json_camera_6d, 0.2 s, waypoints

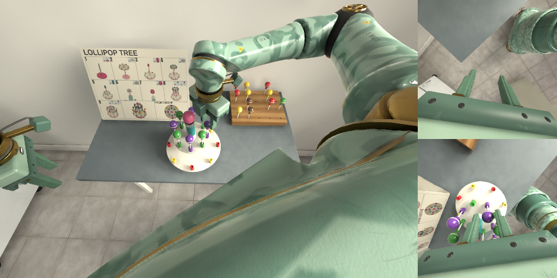R -2 -56 529, -1 49 87, 69 64 -35, 32. L -396 89 417, 0 50 86, 57 71 -42, 48. Base. Head -33 60. Camera 638, 0 -51 -86
{"right": {"position": [-0.002, -0.056, 0.529], "rotation": [0.726, -0.595, 0.344, 0.687, 0.638, -0.348], "gripper": 0.032}, "left": {"position": [-0.396, 0.089, 0.417], "rotation": [0.823, -0.492, 0.285, 0.568, 0.709, -0.417], "gripper": 0.048}, "base": [0.000, 0.000, 0.000], "head": [-0.583, 1.040]}

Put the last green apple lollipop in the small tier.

{"right": {"position": [0.018, -0.076, 0.520], "rotation": [0.755, -0.577, 0.311, 0.655, 0.654, -0.378], "gripper": 0.032}, "left": {"position": [-0.396, 0.089, 0.417], "rotation": [0.823, -0.492, 0.285, 0.568, 0.709, -0.417], "gripper": 0.048}, "base": [0.000, 0.000, 0.000], "head": [-0.580, 1.041]}
